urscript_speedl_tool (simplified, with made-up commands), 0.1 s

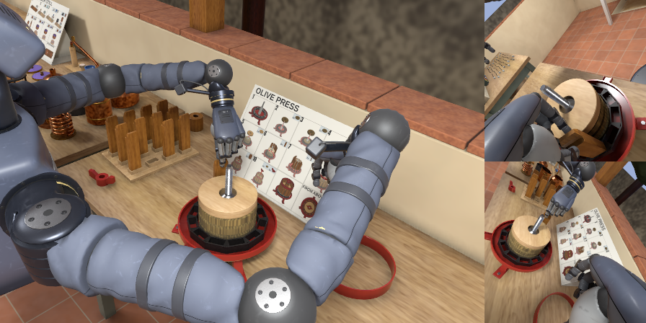R 185 512 660, 0 100 0, -27 0 96, 49, tips 15 3 125, 15 90 125, 6 44 75, -10 40 66, -22 39 60. L -28 625 937, 0 100 0, -28 0 96, 12, tips 15 -25 125, 16 -59 126, 6 -45 62, -10 -42 56, -22 -42 51. Base. Camera 833, 2 56 83, 100 -4 0

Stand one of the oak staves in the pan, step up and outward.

right: speedl(in_tool([0.000, 0.000, 0.000, 0.00, 0.00, 0.00]), a=5)
right: rq_move(125)
right: set_thumb([0.000, 0.000, 0.000])
right: set_index([0.000, 0.000, 0.000])
right: set_middle([0.000, 0.000, 0.000])
right: set_ring([0.000, 0.000, 0.000])
right: set_little([0.000, 0.000, 0.000])
left: speedl(in_tool([0.020, 0.093, -0.073, 0.00, -0.01, -0.99]), a=5)
left: rq_move(178)
left: set_thumb([-0.001, 0.077, 0.009])
left: set_index([0.000, -0.079, 0.010])
left: set_middle([0.000, 0.030, 0.020])
left: set_ring([0.000, 0.020, 0.010])
left: set_little([0.000, 0.000, 0.030])
set_base([0.000, 0.000, 0.00])
